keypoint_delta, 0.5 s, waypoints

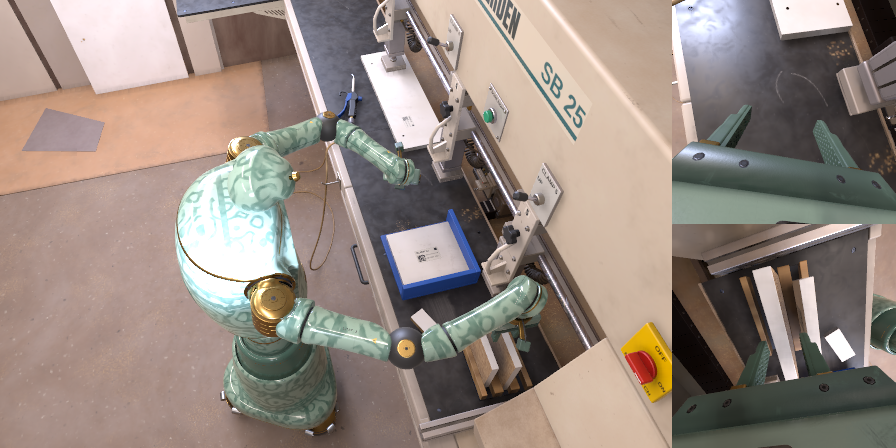R 378 1295 557, -1 100 0, -98 -1 -20, 42. L 168 1384 1156, 12 82 56, 98 0 -21, 85. Base. Camera 2379, -3 82 58, 100 4 0

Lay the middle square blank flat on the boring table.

R500516500501501499501501499 L500500500 B500500500
